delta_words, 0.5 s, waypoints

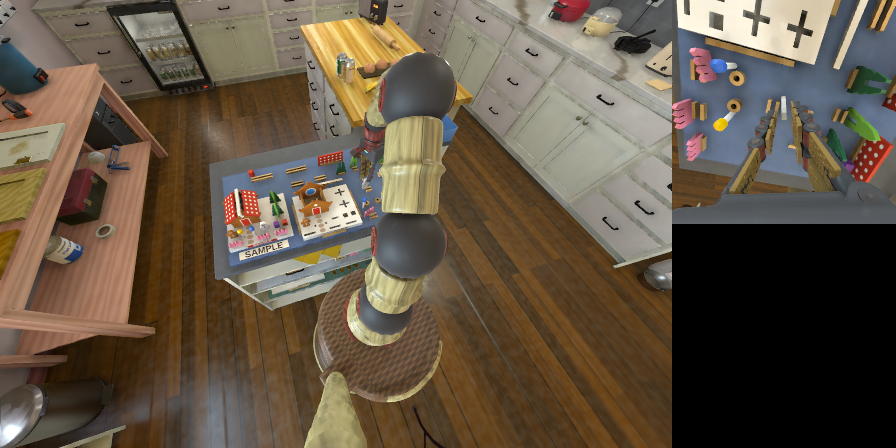R 134 741 666, 0 100 1, -56 -1 83, 22. Base. Camera 836, 0 87 50, 100 0 0

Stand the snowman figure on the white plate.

R down 32 away 1 tipaway 0 close 22 B500500500
